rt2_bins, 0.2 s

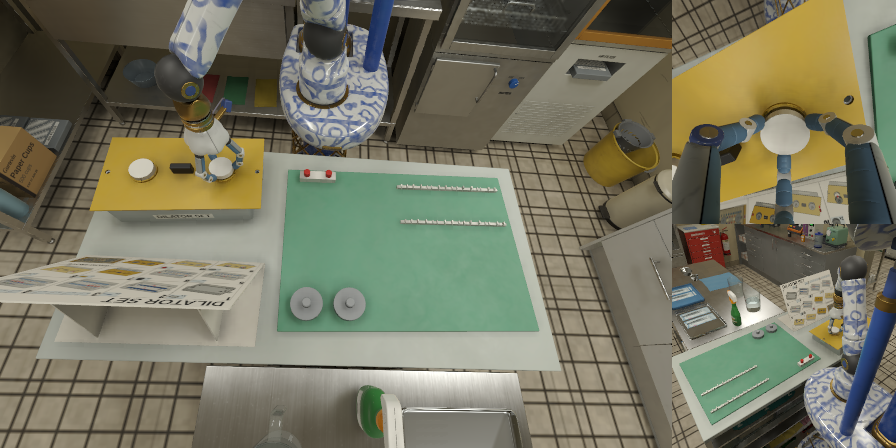R 376 -243 98, 0 0 -100, 77 64 0, 52, tips 0 -33 146, 30 18 147, -30 17 146. Base. Camera 811 1 732, -42 7 -91, -2 100 8

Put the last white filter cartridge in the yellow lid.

0 127 128 125 128 130 128 188 128 128 128 128 128 128 128 128 128 128 128 128
